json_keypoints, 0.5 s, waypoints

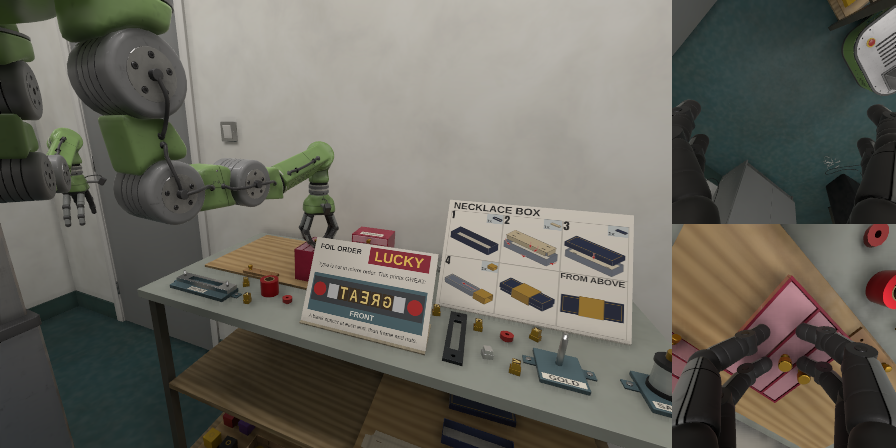R 580 -238 126, 0 1 -100, -72 69 0, 23, tips 18 -20 147, 18 19 147, -18 21 146, -18 -20 146. L 358 566 155, 0 -1 -100, -64 -77 0, 126, tips 18 84 140, 18 -84 141, -18 -84 141, -18 84 141. Base. Camera -246 -673 456, 87 40 -28, 42 -91 1
{"right": {"points": [580.0, -238.9, 245.7, 596.0, -253.3, 125.7, 564.5, -223.3, 125.7], "thumb": [18.4, -20.2, 147.0], "index": [18.4, 19.3, 146.9], "middle": [-18.4, 20.5, 146.2], "ring": [-18.4, -20.4, 146.5]}, "left": {"points": [357.7, 567.1, 274.9, 311.0, 510.4, 155.2, 404.7, 622.5, 154.7], "thumb": [18.5, 84.0, 140.3], "index": [18.4, -84.0, 140.8], "middle": [-18.4, -84.4, 140.8], "ring": [-18.4, 84.4, 140.6]}, "base": [0.0, 0.0, 0.000]}

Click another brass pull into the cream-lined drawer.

{"right": {"points": [579.5, -238.5, 267.0, 591.4, -249.0, 147.0, 568.3, -226.9, 147.0], "thumb": [18.4, -13.6, 147.0], "index": [18.4, 14.0, 146.9], "middle": [-18.4, 15.8, 146.5], "ring": [-18.4, -16.2, 146.5]}, "left": {"points": [357.4, 567.1, 275.1, 310.7, 510.5, 155.3, 404.3, 622.6, 154.9], "thumb": [18.5, 84.4, 139.9], "index": [18.4, -83.9, 140.9], "middle": [-18.4, -85.1, 140.3], "ring": [-18.4, 84.7, 140.0]}, "base": [0.0, -0.2, 0.000]}
